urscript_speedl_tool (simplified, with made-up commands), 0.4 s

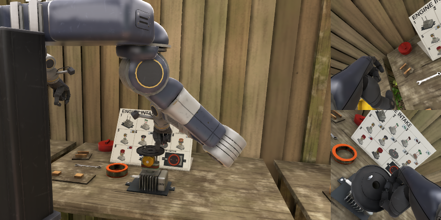R -20 368 1034, 0 100 0, 2 0 100, 0, tips 18 35 107, 19 55 109, 7 45 63, -10 42 56, -22 42 51. L -477 221 1212, 0 100 0, -10 0 -100, 33, tips 15 -14 109, 15 -80 110, 6 -43 74, -10 -41 66, -22 -40 59. Base. Camera 533, 1 18 98, 100 -3 0

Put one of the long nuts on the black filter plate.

right: speedl(in_tool([0.000, -0.005, -0.002, 0.01, 0.01, 1.95]), a=5)
right: rq_move(255)
right: set_thumb([0.000, 0.000, 0.000])
right: set_index([0.000, 0.000, 0.000])
right: set_middle([0.000, 0.000, 0.000])
right: set_ring([0.000, 0.000, 0.000])
right: set_little([0.000, 0.000, 0.000])
left: speedl(in_tool([0.000, 0.000, 0.000, 0.00, 0.00, 0.00]), a=5)
left: rq_move(167)
left: set_thumb([0.000, 0.000, 0.000])
left: set_index([0.000, 0.000, 0.000])
left: set_middle([0.000, 0.000, 0.000])
left: set_ring([0.000, 0.000, 0.000])
left: set_little([0.000, 0.000, 0.000])
set_base([0.000, 0.000, 0.000])
